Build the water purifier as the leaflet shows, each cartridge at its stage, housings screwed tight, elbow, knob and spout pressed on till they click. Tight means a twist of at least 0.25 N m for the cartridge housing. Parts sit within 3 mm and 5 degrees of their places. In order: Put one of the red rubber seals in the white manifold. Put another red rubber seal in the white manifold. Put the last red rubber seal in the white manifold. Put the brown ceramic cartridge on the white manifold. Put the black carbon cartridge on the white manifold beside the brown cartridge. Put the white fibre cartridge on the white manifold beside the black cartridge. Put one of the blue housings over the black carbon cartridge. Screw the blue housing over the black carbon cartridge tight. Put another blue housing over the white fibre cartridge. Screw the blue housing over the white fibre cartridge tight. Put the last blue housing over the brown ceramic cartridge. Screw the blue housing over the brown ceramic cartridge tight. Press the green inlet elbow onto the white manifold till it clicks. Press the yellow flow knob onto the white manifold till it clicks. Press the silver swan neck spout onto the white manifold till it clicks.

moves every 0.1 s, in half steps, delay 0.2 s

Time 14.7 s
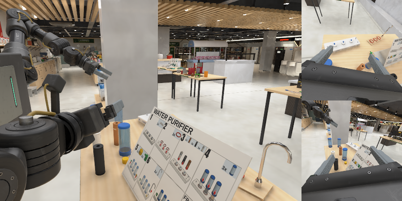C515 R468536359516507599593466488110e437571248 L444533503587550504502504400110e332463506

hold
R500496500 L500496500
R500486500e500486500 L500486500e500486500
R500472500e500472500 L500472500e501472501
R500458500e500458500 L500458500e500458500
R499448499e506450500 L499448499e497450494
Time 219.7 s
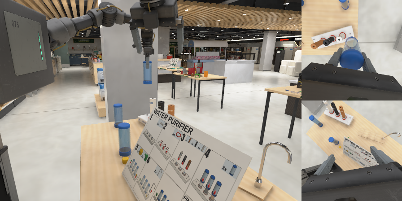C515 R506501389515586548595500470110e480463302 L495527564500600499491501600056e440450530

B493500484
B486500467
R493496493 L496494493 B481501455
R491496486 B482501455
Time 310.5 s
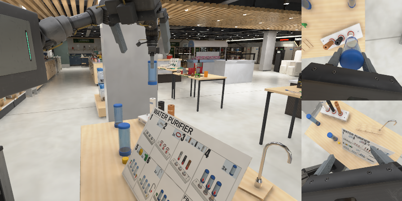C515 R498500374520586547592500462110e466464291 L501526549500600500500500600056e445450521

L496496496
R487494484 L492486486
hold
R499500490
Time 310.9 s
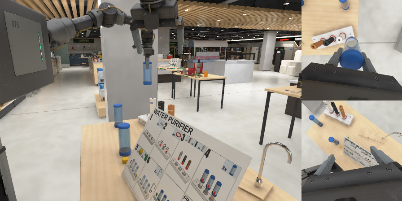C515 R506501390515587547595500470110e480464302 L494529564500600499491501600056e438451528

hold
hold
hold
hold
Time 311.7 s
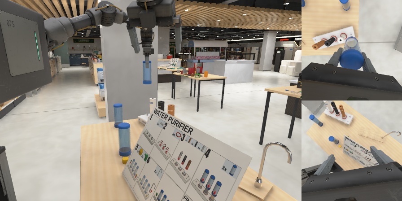C515 R505501387516586548595500469110e479464301 L494527561500600500492500600056e439450528

B520501530
R504502504 L501502504 B529501545
L504506507 B529501545
B521501534
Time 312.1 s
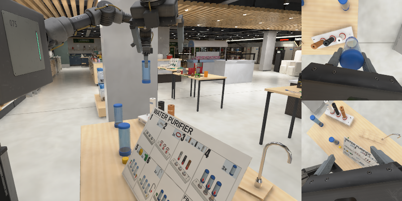C515 R508500392514586549596500473110e486464305 L491526565500600500488500599056e438450531

L497498500
L490490490
hold
hold
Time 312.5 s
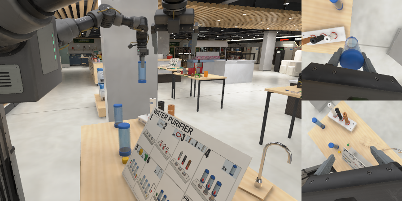C515 R520502410508587549598501483110e504464319 L485529581499600499478501598056e433450539

R502500496
L510508507
hold
hold
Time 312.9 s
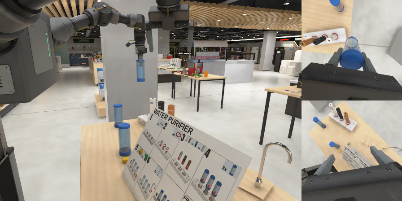C515 R516500406510586550598500482110e503464318 L483526577501600500479500598056e433450538

hold
hold
hold
B495500493
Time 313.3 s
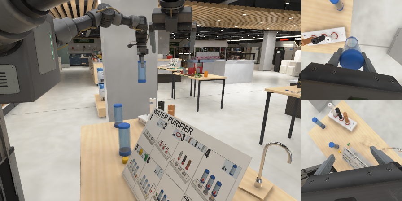C515 R518501407509586549598500482110e503464318 L484527579500600500479500598056e434451538

B485500477
L499498498 B474501461
R487494487 L491490489 B471501454
L490486485 B475501462
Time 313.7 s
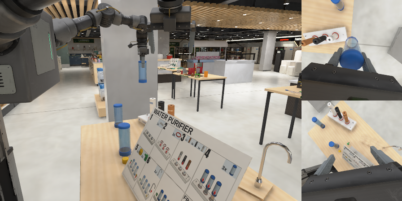C515 R516501404510587549598500479110e498464314 L488528576500600499481501598056e435450536

B486500480
R510504510
L511516520
hold
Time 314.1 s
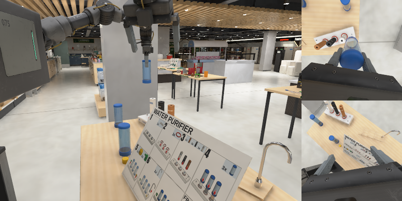C515 R502500384516586549595499469110e478464299 L493525558501600501492499600056e440450527

hold
L490486487
hold
L499496496
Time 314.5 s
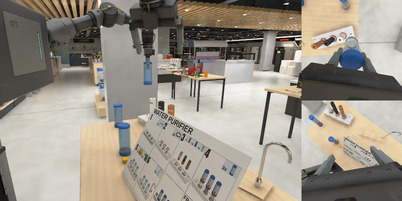C515 R506501388515587547595500469110e479464300 L495529563499600499492501600056e439451528

hold
hold
hold
B502500503
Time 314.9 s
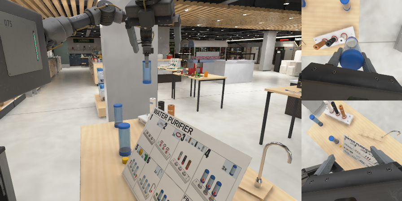C515 R505501386516586548595500469110e479464300 L494527561500600500492500600056e439450528

B510500516
B522501533
L504506507 B530501545
R513506515 B528501542
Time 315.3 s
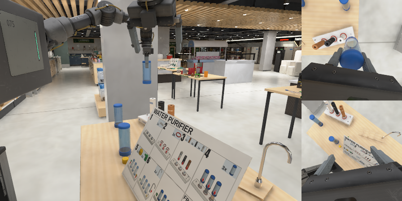C515 R506500388515586548596500471110e482464302 L493526562500600500490500600056e439450529

R508504512 L505508509 B519501529
hold
R481490482 L485482484
hold
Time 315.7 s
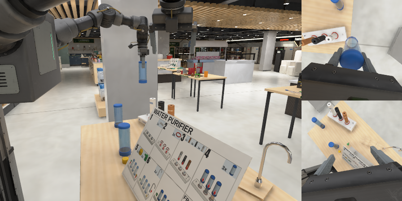C515 R520502409508587549598501482110e503464318 L486529580499600499479501598056e434451538

hold
hold
hold
hold
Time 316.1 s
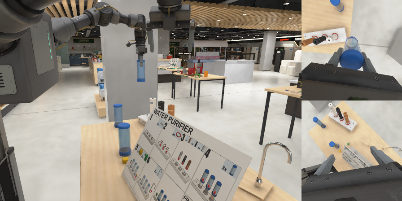C515 R516500405510586550598499482110e503463318 L483525577501600500479500598056e433450538

hold
hold
hold
B499500499
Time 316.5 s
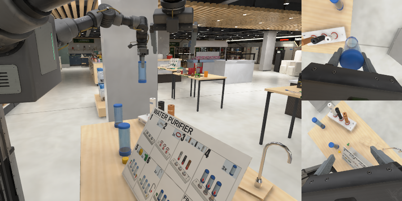C515 R519501408509587549598500482110e503464318 L486528579499600499479501598056e434450538

B494500490
B483500474
L502498496 B473501460
R489494486 B471501457
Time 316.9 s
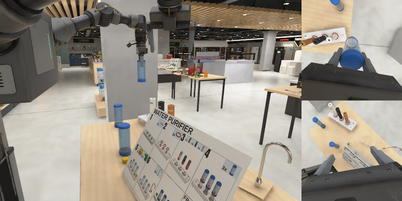C515 R517501405510586549598500481110e501464316 L485527577500600500480500598056e434450538

B477501466
L494494497 B488500485
R510506513 L506510511
hold
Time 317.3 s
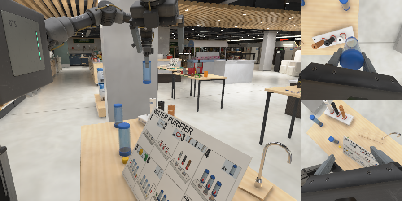C515 R505500386516586548595500470110e480464301 L494526560500600500492500600056e440450528

R511506514
hold
hold
hold
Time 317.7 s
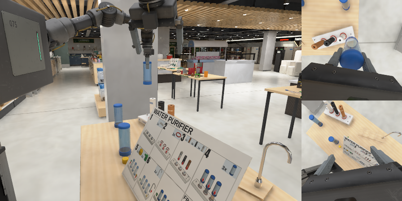C515 R506502389515587547595500470110e479464301 L495529563499600499491501600056e439451528

hold
hold
hold
hold
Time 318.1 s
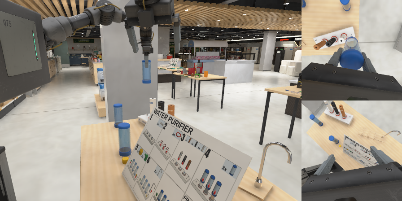C515 R504500386516586548595500469110e479464300 L494526560500600500492500600056e439450528

B498500495
B492500481
R497498494 L500496494 B485500464
R497498494 L500496494 B481501455
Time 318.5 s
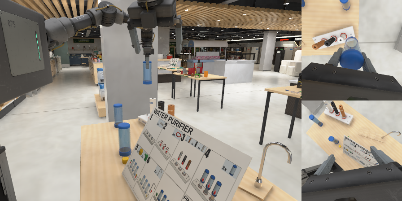C515 R505501387516586548595500469110e478464300 L495528561500600499492501600056e439450528

R495498493 B482501459
B489500475
R500500503
R507502513 L504506511
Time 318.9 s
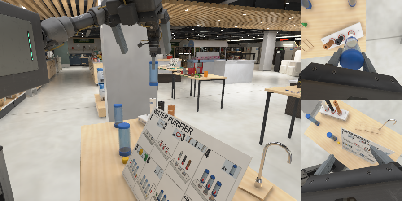C515 R495501370521586546591500458110e459464287 L506527544500600500504500600056e447450518

L506510512
hold
hold
hold
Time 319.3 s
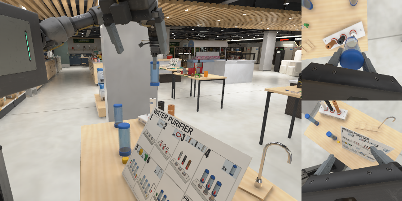C515 R495501369521586545590500457110e457464286 L507528543500600499505501600056e447450517

hold
hold
hold
hold
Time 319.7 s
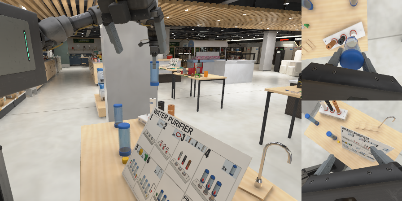C515 R494500368522586546590500457110e457464286 L506526542500600500505500600056e447450517

B501500501
B505500511
B511500527
L502502504 B517501542
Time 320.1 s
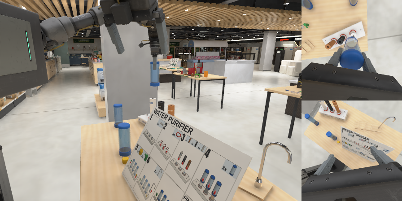C515 R494501369522586545590500457110e457464286 L507527543500600499505501600056e447450517

R507502511 L504506511 B518501545
L502506510 B515501535
B507500516
R492496489 L496490487
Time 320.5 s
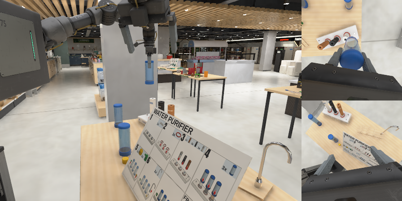C515 R503501383517586548594500467110e474464297 L497527557500600500494500600056e441450526

hold
hold
hold
L504508510
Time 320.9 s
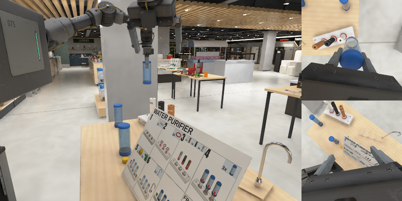C515 R505500387515586548595500470110e479464301 L494527561500600500492500600056e439450528

hold
hold
hold
hold
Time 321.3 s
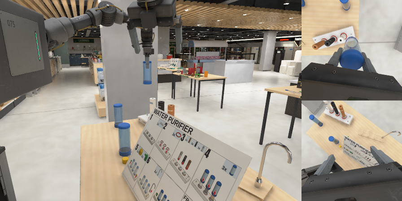C515 R505501388515587548595500469110e479464300 L495528562500600499492501600056e439450528

hold
B503500505
B513500519
R501500504 L499502504 B524501536
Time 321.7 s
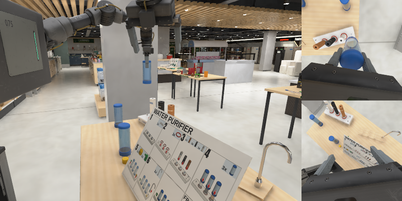C515 R505501386516586548595500469110e479464300 L494527560500600500492500600056e439450528

L503504506 B529501545
B527501541
B517500526
hold
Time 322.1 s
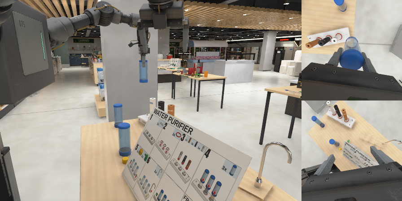C515 R513500400511586549598500478110e495464312 L487527573500600500483500599056e435450535

R485494486 L490486487
hold
hold
L504504502
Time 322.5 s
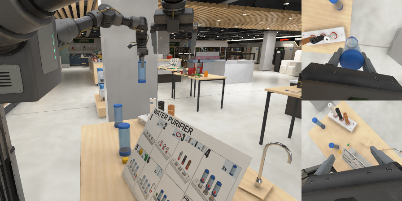C515 R518501409508587549598500483110e503464319 L484528580500600499478501598056e433450539

hold
hold
hold
hold
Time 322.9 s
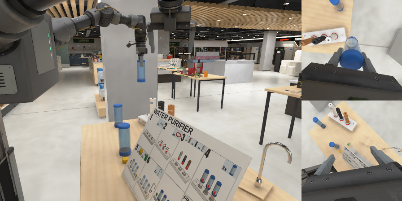C515 R518501408509586550598500482110e503464318 L484527579500600500479500598056e433450538

R495496494
B500500499
B500500490
R502502503 B500500475
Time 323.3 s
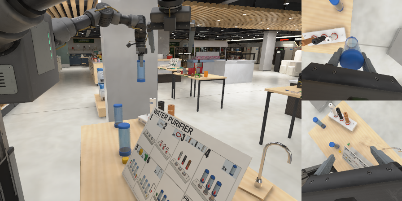C515 R517500407509586550598500482110e503464318 L483527578500600500479500598056e433450538

L502498496 B500500457
R498500488 L502494490 B500500443
B500500435
L503496492 B500500434
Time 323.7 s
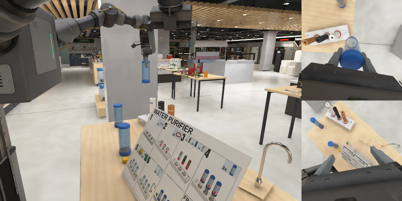C515 R517501400512587548597500476110e497464311 L495528573500600499485501599056e442450535

B500500439
B500500449
L495500506 B500500465
L495498506 B499500483
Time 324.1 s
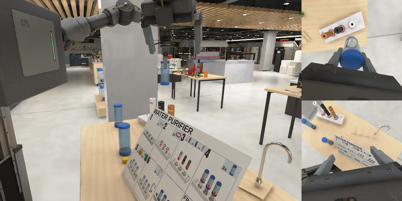C515 R515501372521586546591500458110e478464290 L526527545500600500504500600056e467451520

R499498504 L497498505 B493500496
L495500507 B479500501
B464500501
B454500500
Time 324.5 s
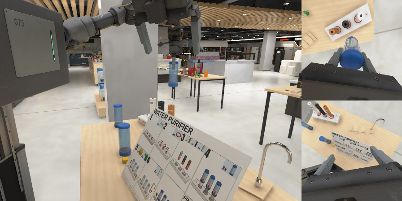C515 R512501363524586544588500452110e470464284 L535527536500600500511500599056e474450514

B452500499
R483494496 B458500499
B472500499
B489500497
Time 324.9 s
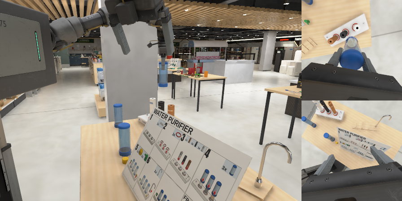C515 R494501366524586544588500453110e453464285 L516527539500600499510501599056e455450516

B498500488
B501500476
R501500496 L503498495 B501500472
B500500481
